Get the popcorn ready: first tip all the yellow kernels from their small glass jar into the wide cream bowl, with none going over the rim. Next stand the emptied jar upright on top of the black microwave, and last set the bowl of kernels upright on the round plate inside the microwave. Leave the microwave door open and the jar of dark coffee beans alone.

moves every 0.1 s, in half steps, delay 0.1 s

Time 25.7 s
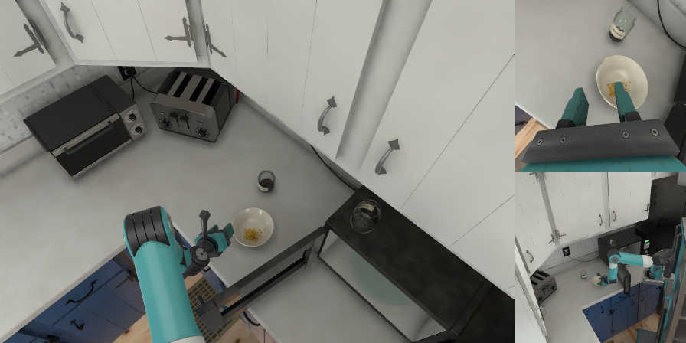C558 R469774368533558574591458492044e437672324

hold
hold
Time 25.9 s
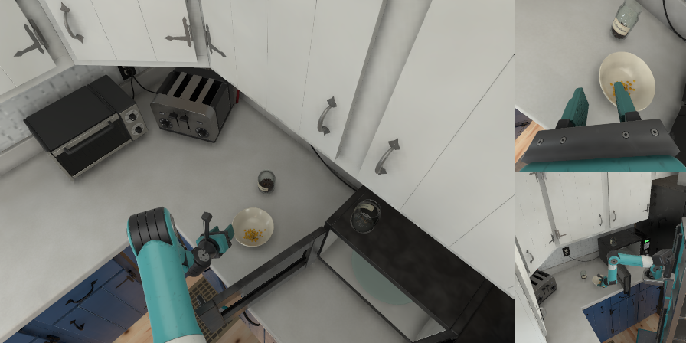C558 R469777369532559574591460492044e437675325

hold
R496502499
hold
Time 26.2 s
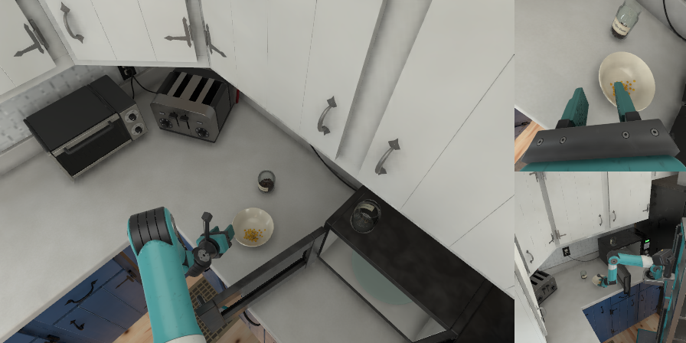C558 R469777369532559574591460492044e437675325

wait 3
R504514511
R511526523
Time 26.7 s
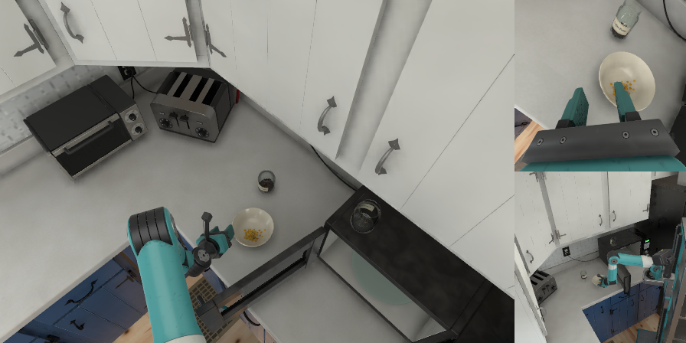C558 R469777369532559574591460492044e438676325

R518542537
R523548542
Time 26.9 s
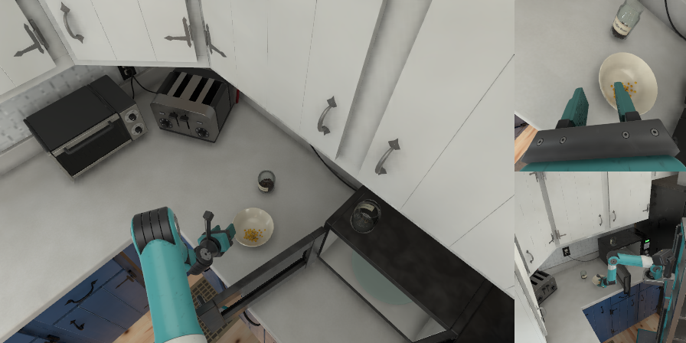C558 R470779371532559574591460492044e439677326

R523550542
R519542535500500500488
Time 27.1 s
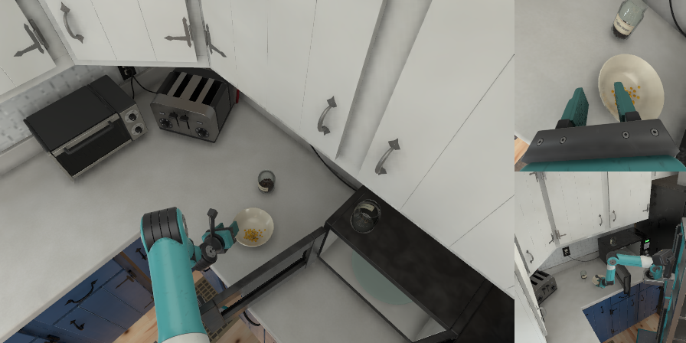C558 R474786377533558574591459492044e445684329

R511532525
R507522514
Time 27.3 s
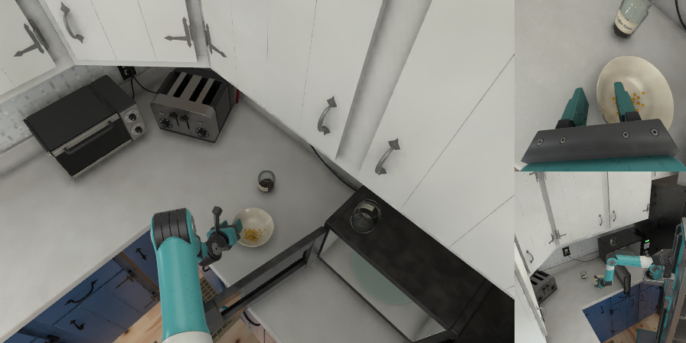C558 R476790381533558574591460492033e447688330

R503512505
hold
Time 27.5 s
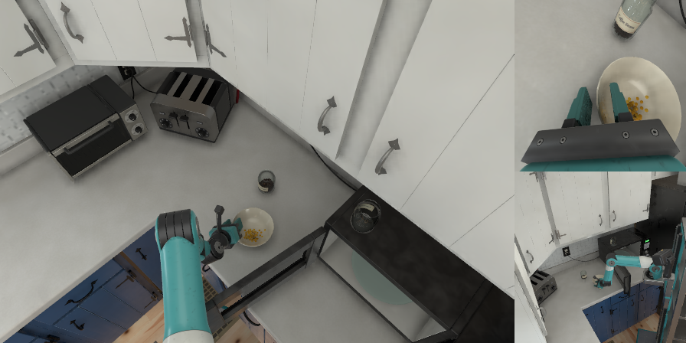C558 R477791382533558574591460492032e448689331

R496502499
R496502499500500500468
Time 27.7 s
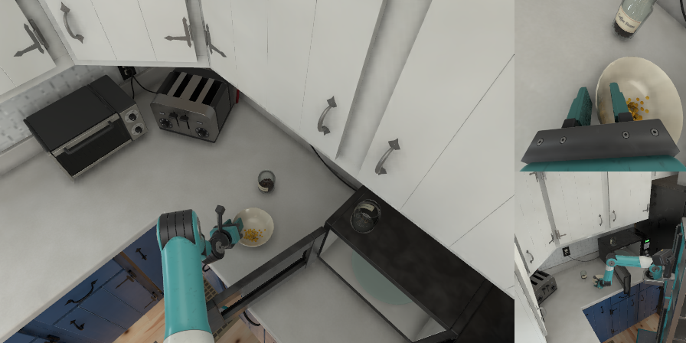C558 R477791382532558574591460492032e448689331

hold
hold
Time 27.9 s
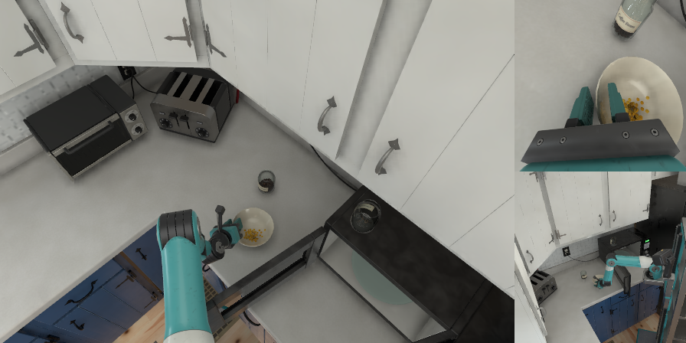C558 R477791382532558574591460492016e448689331

hold
R498502502
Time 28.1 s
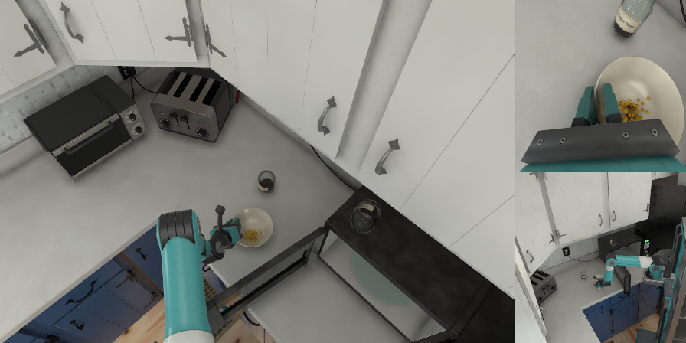C558 R477791382533558574591460492015e448689331

R498492502
R496480501
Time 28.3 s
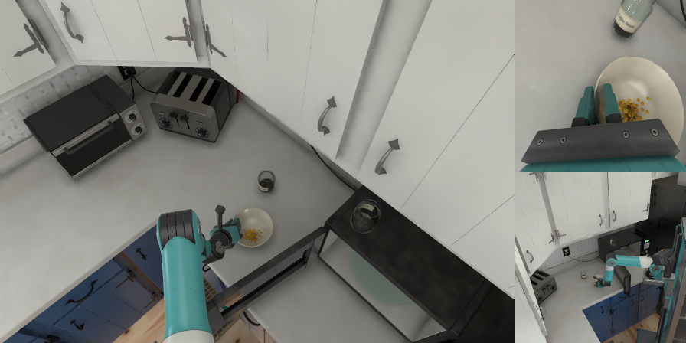C558 R477791382532559574591460492014e449688331

R498470500
R498468500
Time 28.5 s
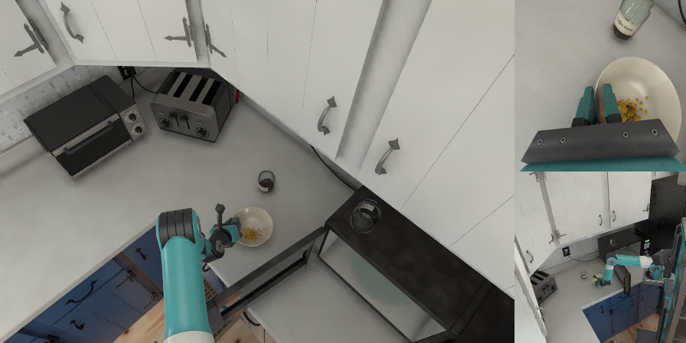C558 R477788382532559574591460492014e449685330

R498476500
hold
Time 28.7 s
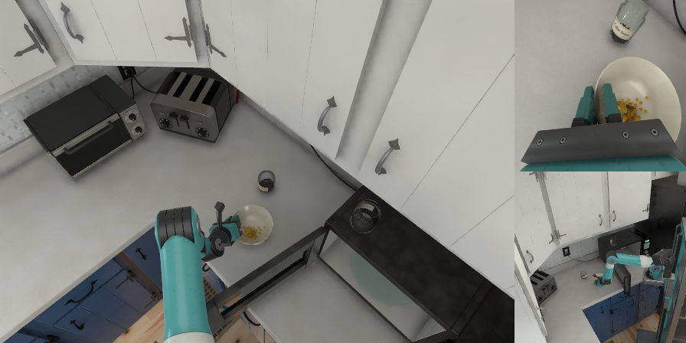C558 R477785382532559574591460492014e449683330

hold
R496502499498500498500
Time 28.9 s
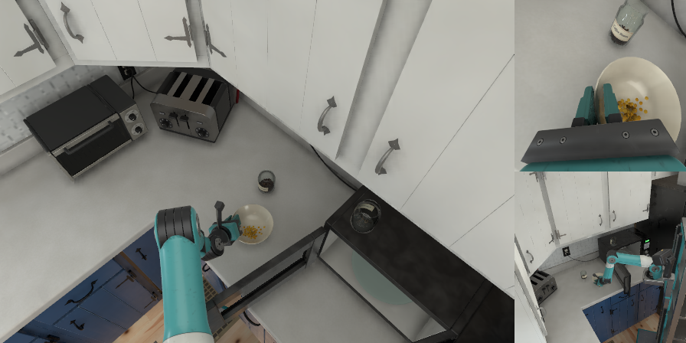C558 R477785382532559574591460492014e449682329

hold
hold
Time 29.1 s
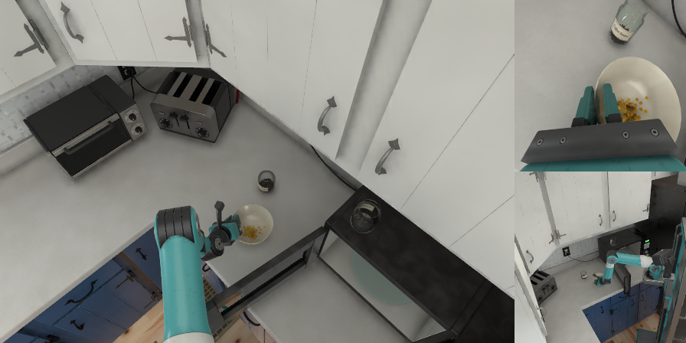C558 R477785382532559574591460492014e449682329

R500482498
R503458495500502498500
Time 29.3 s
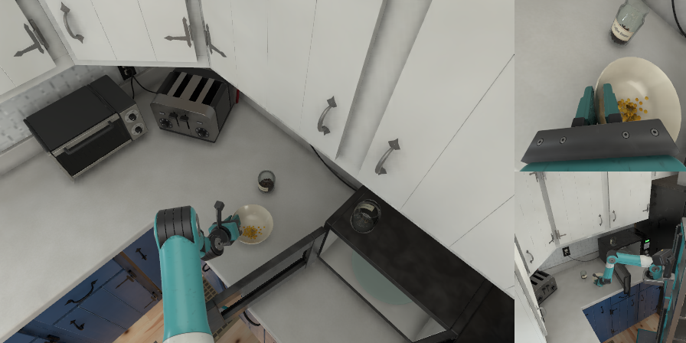C558 R477784382532559574591460492014e449682329

R510432492500506498500
R519416490500508498500
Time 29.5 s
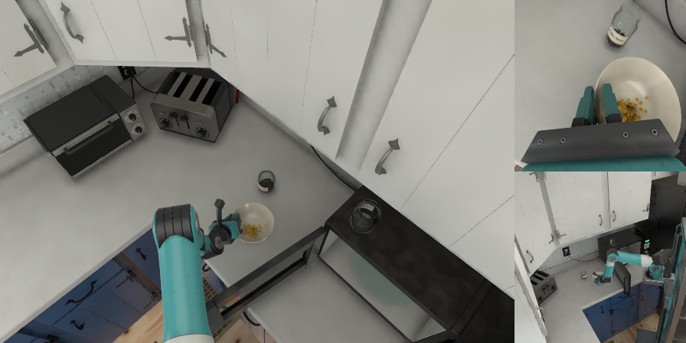C558 R478776381534559573591460490014e450674327

R528404486500510498500
R531398480498512498500
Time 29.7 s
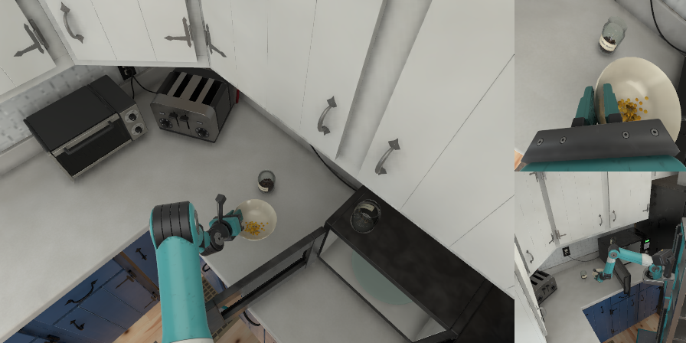C558 R482766380536559572591460487014e452664324

R533394479500514498500
R535396479500514498500
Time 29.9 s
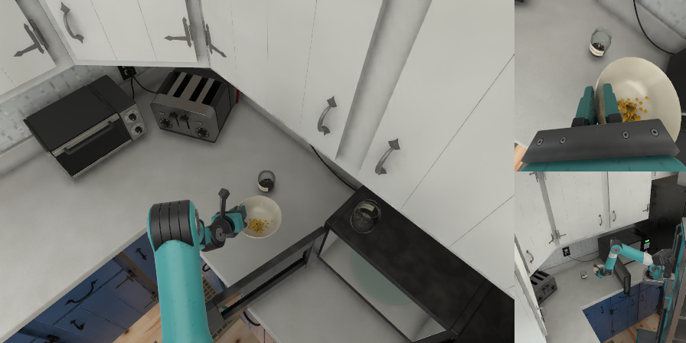C558 R484757378539559571590460484014e453659321

R537396480500516498500
R536398477500516498500
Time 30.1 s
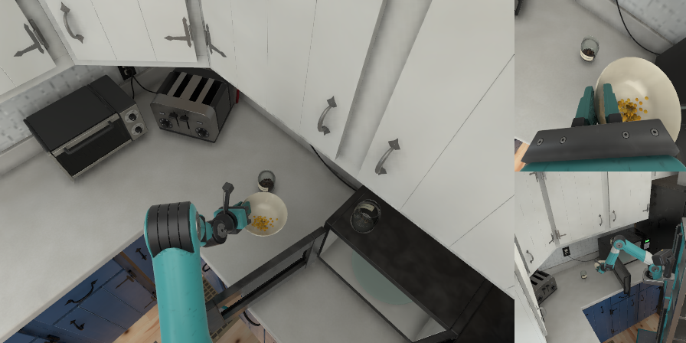C558 R489746376543559568589460479014e455649315

R536400475500516498500
R542400470498516498500
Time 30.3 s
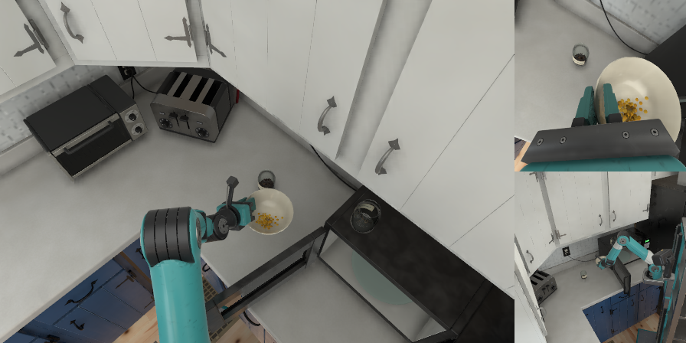C558 R494732373548559565587460472014e458637305

R547404465498518498500
R550414458500518498500
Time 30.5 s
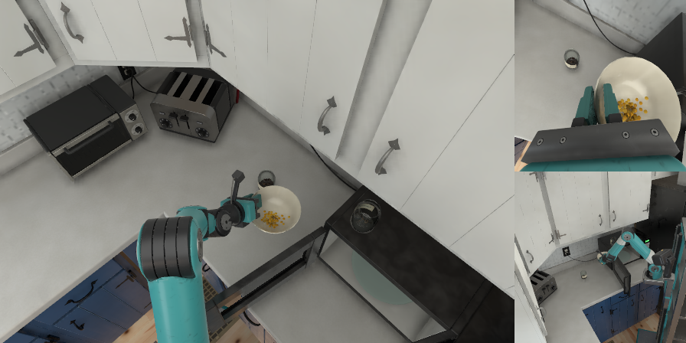C558 R498724370551559563586459468014e459633300

R561426448500520498500
R570442436500522498500
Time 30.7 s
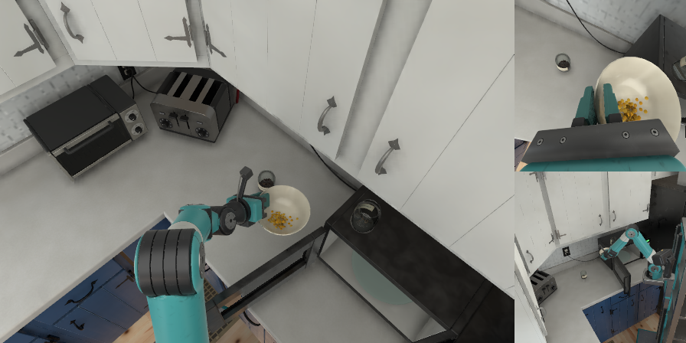C558 R504715366556559559583459462014e462628293

R573468430500524498500
R576486425500524498500
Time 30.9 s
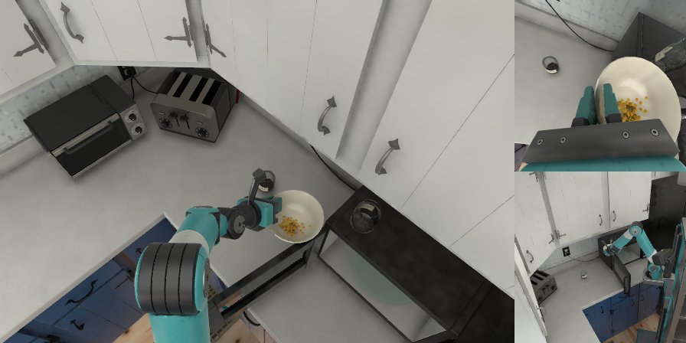C558 R513710358560558554580460455014e464624286

R575506421498524500500
R574520418498524500500
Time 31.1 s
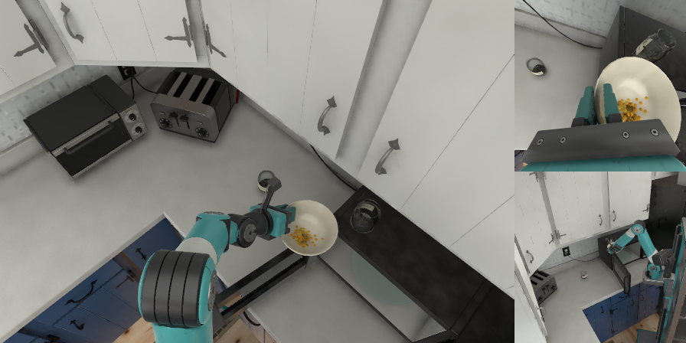C558 R522709350565558549575460448014e467622282

R569534421498522498500
R565546420498522498500
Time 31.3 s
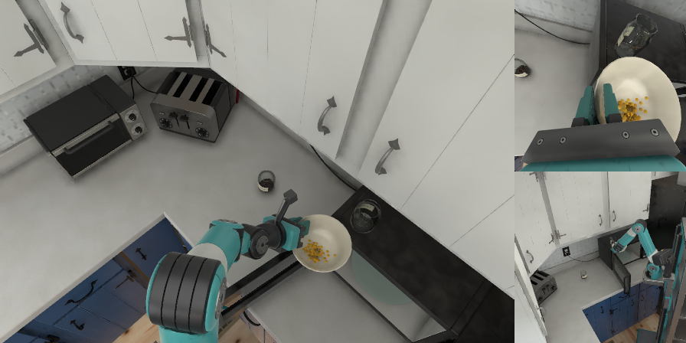C558 R530712341569559543571460442014e470621280

R558554423498522498500
R554562426498520500500
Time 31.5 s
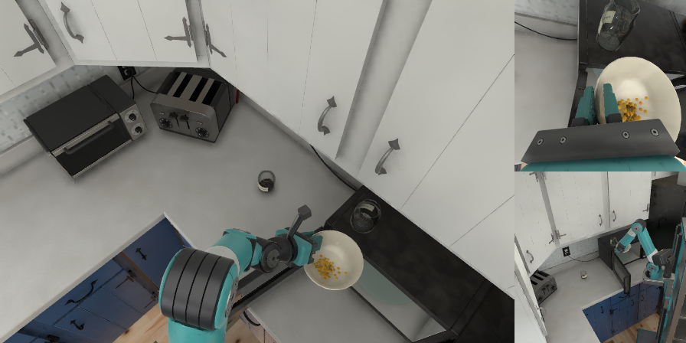C558 R539718331573558536564460435014e476623283

R548574431498516500500
R547580437498512500500
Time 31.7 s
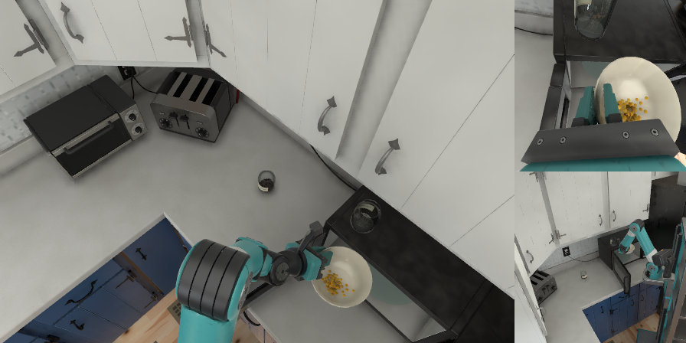C558 R544724325574559532561460432014e479625285

R544586449
R544592459498498500500
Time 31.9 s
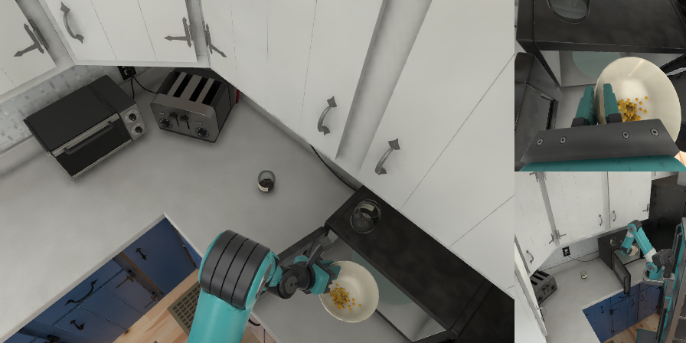C558 R551735318575559529559460430014e490633293

R543590481498484500500
R543584500498472500500
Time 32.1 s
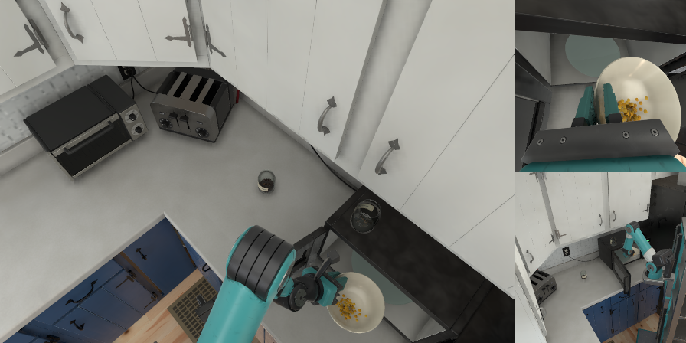C558 R556745315573559533563460433014e501641296

R542570516498464500500
R539556525498462498500
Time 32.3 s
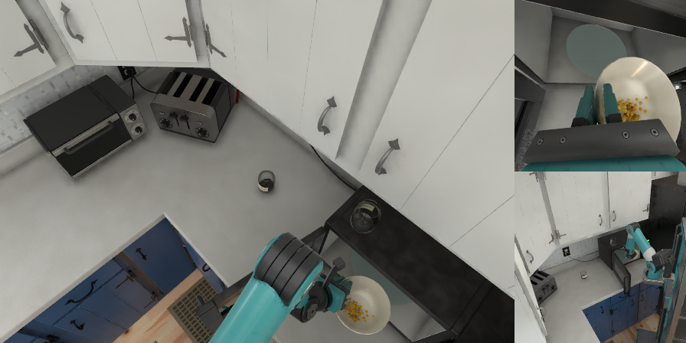C558 R560752316570559540568460439014e507644295

R536544533500460498500
R534538539500460498500
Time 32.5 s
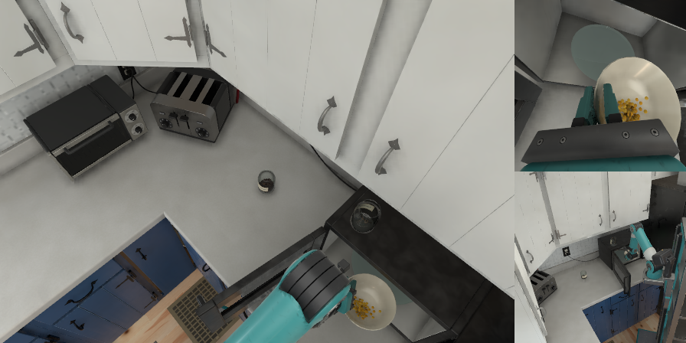C558 R566759319562559551578460452014e523651286

R532532542500460498500
R533532546500458498500
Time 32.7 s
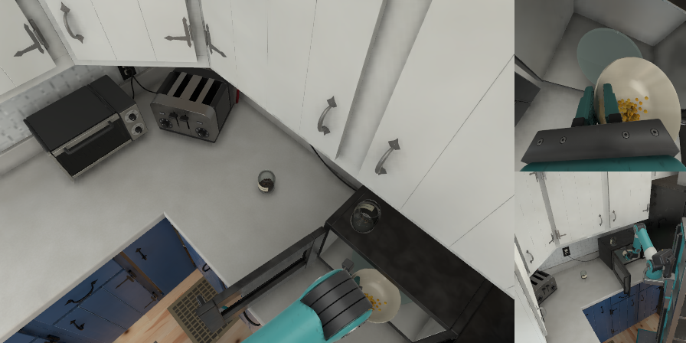C558 R570763323555559560584460463014e530657281

R536532549500458498500
R541534554498460498500
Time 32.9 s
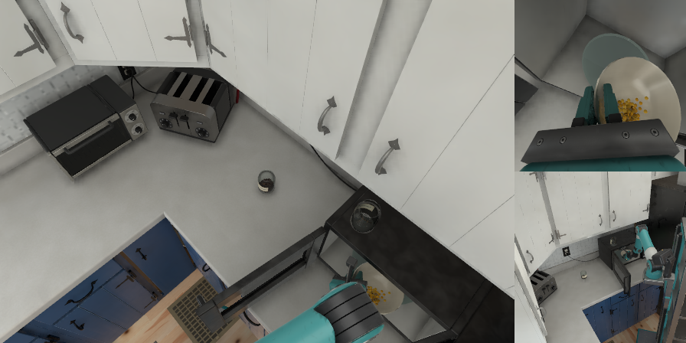C558 R573766327548559566587460473014e533660279

R549538564498464498500
R558540569500472498500
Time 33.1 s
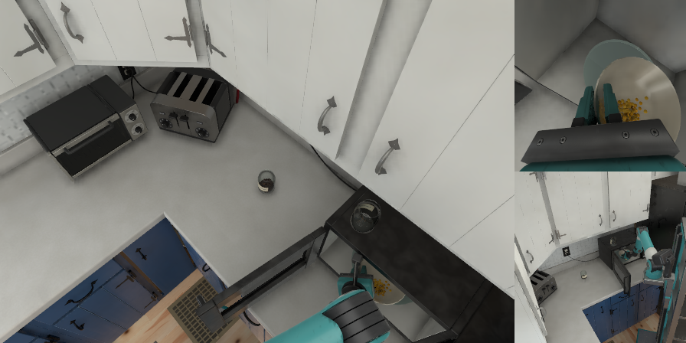C558 R580771335536559572591460488014e539671278

R554536559500484498500
R542530549
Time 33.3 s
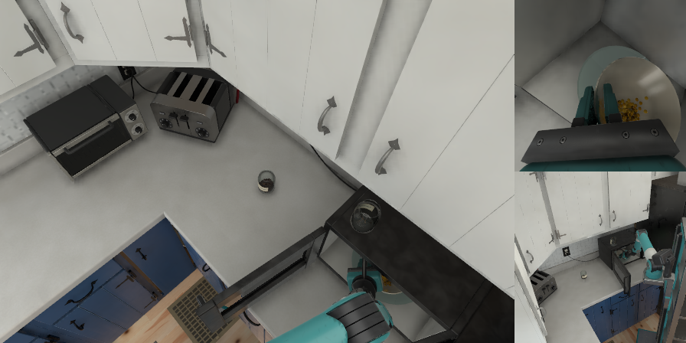C558 R586776341531559575591460493014e541679280

R524524532
R508520518
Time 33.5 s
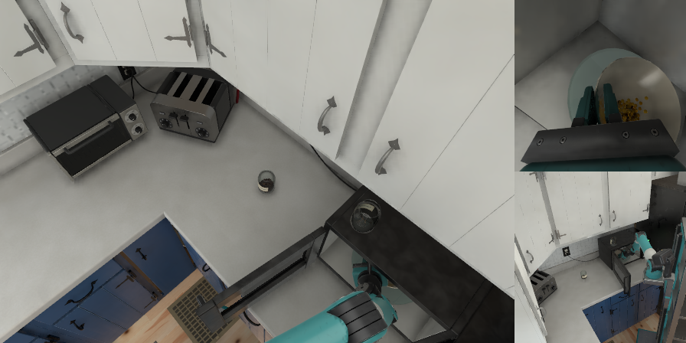C558 R590779344531559575591460494014e541682281

R500508510
R494504507
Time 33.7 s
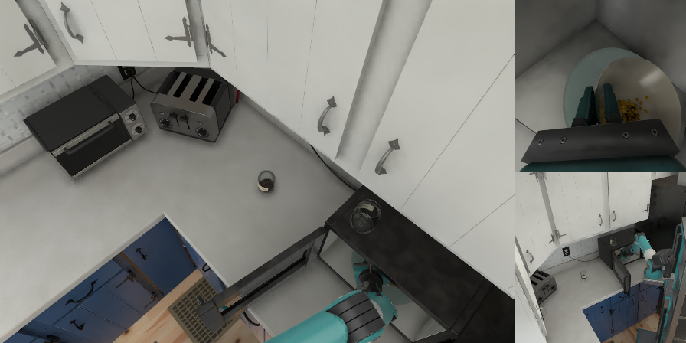C558 R591780345532559574591459494014e541685282

hold
hold
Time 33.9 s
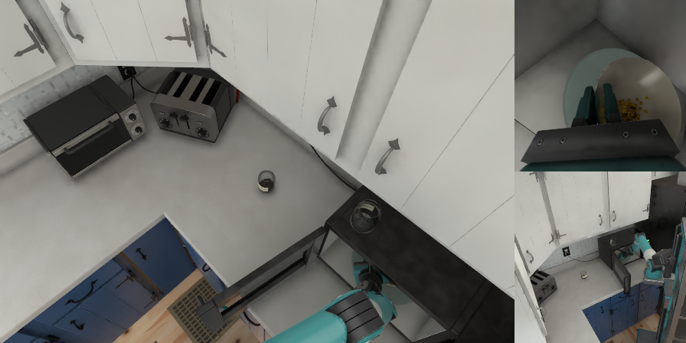C558 R591780345532559574591459494014e541685282

hold
R495504505502498502530
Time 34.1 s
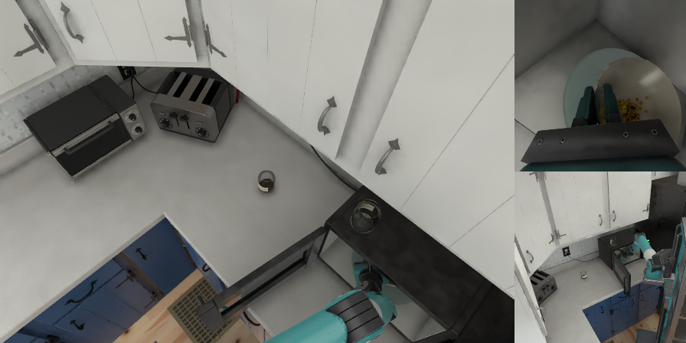C558 R591780345532559574591459494014e541685282

hold
hold
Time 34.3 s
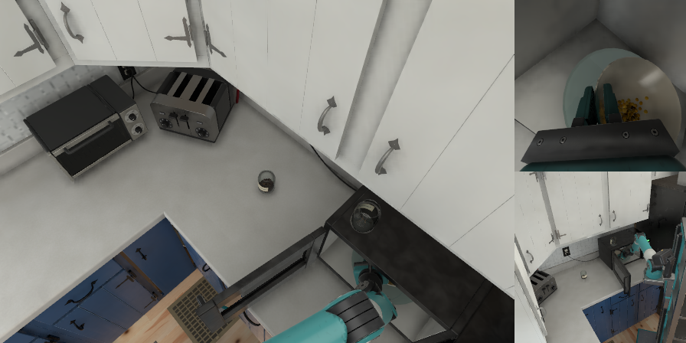C558 R591781345531559574591459494035e542685282

hold
R494496499
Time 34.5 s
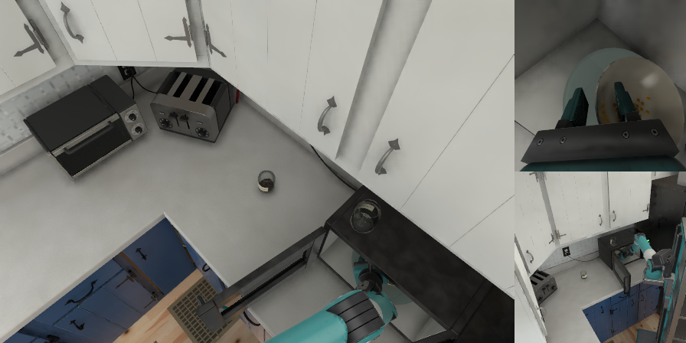C558 R590781345531559575591460494044e542686282

R491484488
R484470472
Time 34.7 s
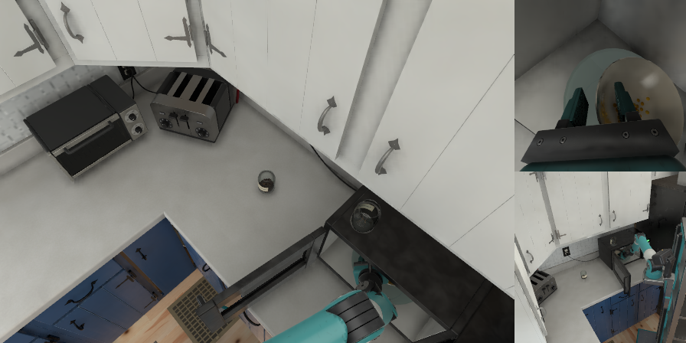C558 R590780344531559575591460494044e542684281

R474454451
R468446433
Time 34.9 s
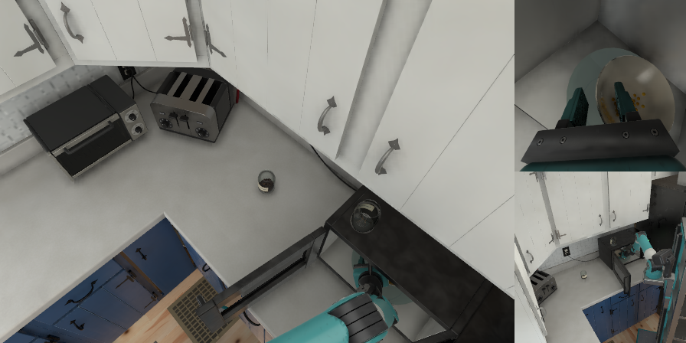C558 R588775340531559575591460494044e542678278

R465444420
R461452417500498500540
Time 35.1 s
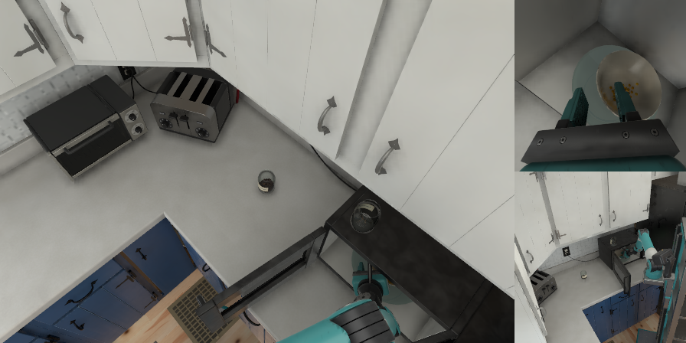C558 R584769331531559575591460494044e541671272

R460452413500498500540
R460456413500498500540
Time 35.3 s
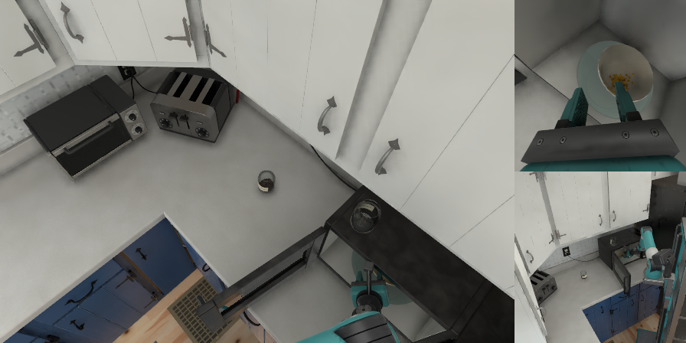C558 R581763322531559575591459494067e541664265

R461458417500498500527
R464460422500500500500
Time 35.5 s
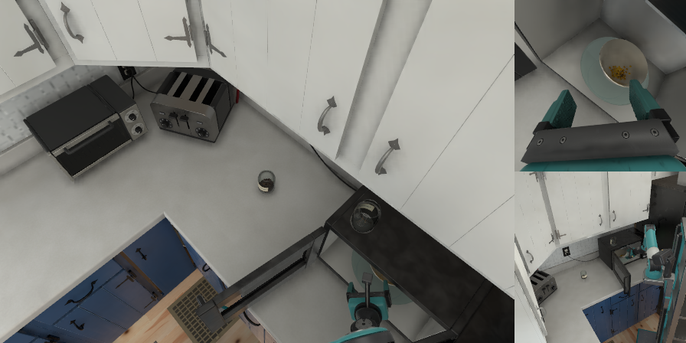C558 R578760315531559575591459494093e540662262

R472472444
R480482463
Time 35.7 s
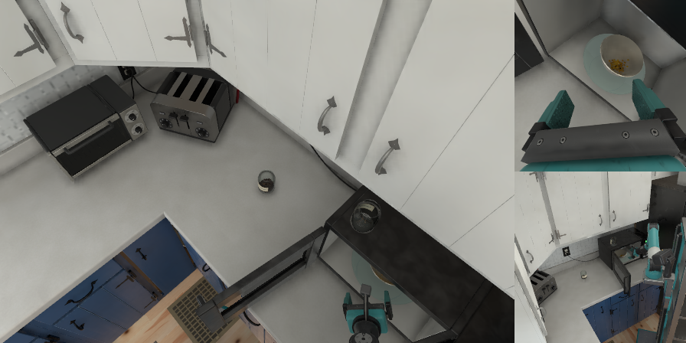C558 R575756307531559575591459494094e538657255

R488492481
hold
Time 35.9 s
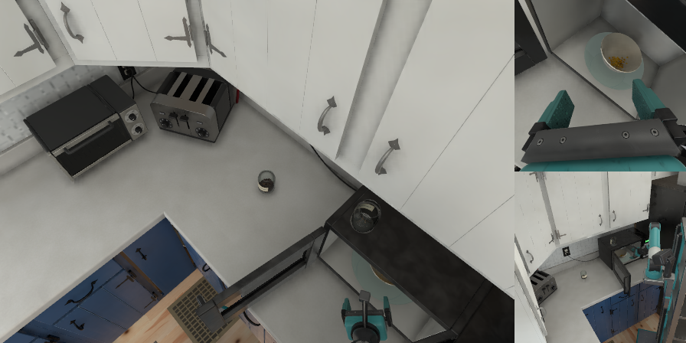C558 R573754304531559575591459494094e537654251

hold
hold
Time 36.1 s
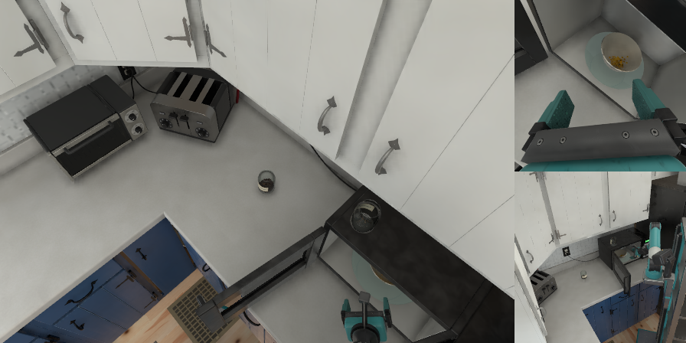C558 R573754303531559575591459494094e537654250

hold
hold
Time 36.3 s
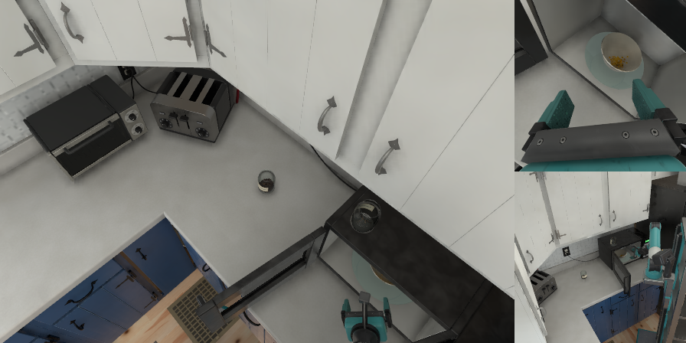C558 R573754304531559575591459494094e537654250

hold
hold
